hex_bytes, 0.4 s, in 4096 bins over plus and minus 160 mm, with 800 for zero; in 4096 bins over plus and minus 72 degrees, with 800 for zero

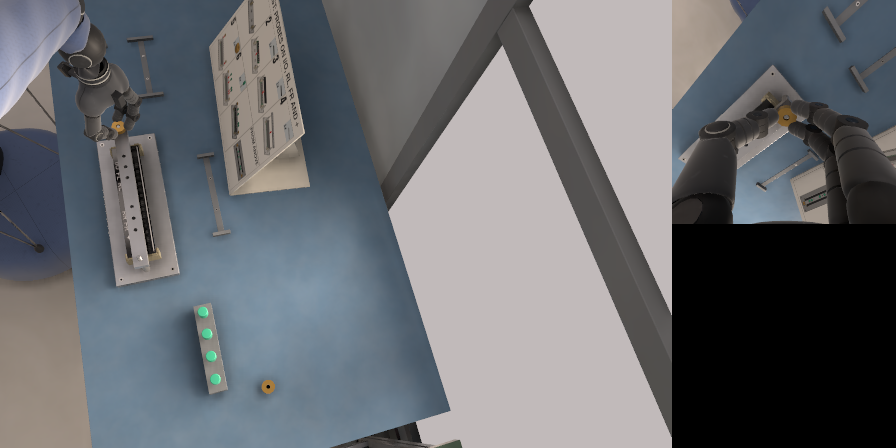R -310 1040 588, 0 100 0, 50 0 87, 13, tips 0 -18 176, 15 18 177, -15 17 177. Base. Camera 2002, 15 93 35, 99 -16 0

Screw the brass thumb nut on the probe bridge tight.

8107F9802802802BBCFF3800800800800800800800800800800800800
